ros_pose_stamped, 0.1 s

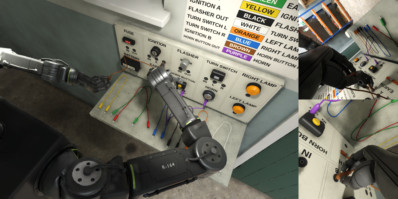R 617 -120 222, 95 27 -13, -21 30 -93, 10, tips 12 29 104, 20 48 105, 5 54 106, -8 34 52, -18 33 46. L 427 31 245, 88 -42 -24, 47 85 25, 7, tips 13 -28 105, 21 -46 106, 6 -48 106, -9 -36 47, -18 -35 43. Base. Camera 81 -361 868, 47 27 -84, 49 -87 -1
right_pose: {position: {x: 0.6167, y: -0.1205, z: 0.2223}, orientation: {x: -0.509, y: 0.551, z: -0.300, w: 0.589}}
right_gripper: {position: 0.0098}
right_thumb: {thumb_x: 0.0121, thumb_y: 0.0286, thumb_z: 0.1044}
right_index: {index_x: 0.0205, index_y: 0.0485, index_z: 0.1049}
right_middle: {middle_x: 0.0050, middle_y: 0.0536, middle_z: 0.1055}
right_ring: {ring_x: -0.0083, ring_y: 0.0339, ring_z: 0.0519}
right_little: {little_x: -0.0176, little_y: 0.0334, little_z: 0.0462}
left_pose: {position: {x: 0.4274, y: 0.0311, z: 0.2450}, orientation: {x: 0.271, y: 0.741, z: -0.058, w: 0.612}}
left_gripper: {position: 0.0066}
left_thumb: {thumb_x: 0.0127, thumb_y: -0.0280, thumb_z: 0.1051}
left_index: {index_x: 0.0207, index_y: -0.0462, index_z: 0.1058}
left_middle: {middle_x: 0.0057, middle_y: -0.0483, middle_z: 0.1057}
left_ring: {ring_x: -0.0089, ring_y: -0.0359, ring_z: 0.0471}
left_little: {little_x: -0.0184, little_y: -0.0351, little_z: 0.0426}
base: {forward: 0.0000, left: 0.0000, turn_left: 0.000}

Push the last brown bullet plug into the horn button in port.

right_pose: {position: {x: 0.6158, y: -0.1203, z: 0.2225}, orientation: {x: -0.509, y: 0.551, z: -0.300, w: 0.590}}
right_gripper: {position: 0.0246}
right_thumb: {thumb_x: 0.0131, thumb_y: 0.0216, thumb_z: 0.1044}
right_index: {index_x: 0.0195, index_y: 0.0604, index_z: 0.1049}
right_middle: {middle_x: 0.0051, middle_y: 0.0571, middle_z: 0.1044}
right_ring: {ring_x: -0.0083, ring_y: 0.0339, ring_z: 0.0559}
right_little: {little_x: -0.0173, little_y: 0.0332, little_z: 0.0490}
left_pose: {position: {x: 0.4269, y: 0.0314, z: 0.2452}, orientation: {x: 0.271, y: 0.740, z: -0.058, w: 0.612}}
left_gripper: {position: 0.0000}
left_thumb: {thumb_x: 0.0145, thumb_y: -0.0435, thumb_z: 0.0998}
left_index: {index_x: 0.0181, index_y: -0.0365, index_z: 0.1019}
left_middle: {middle_x: 0.0051, middle_y: -0.0422, middle_z: 0.1031}
left_ring: {ring_x: -0.0091, ring_y: -0.0361, ring_z: 0.0470}
left_little: {little_x: -0.0180, little_y: -0.0352, little_z: 0.0425}
base: {forward: -0.0002, left: 0.0000, turn_left: 0.000}
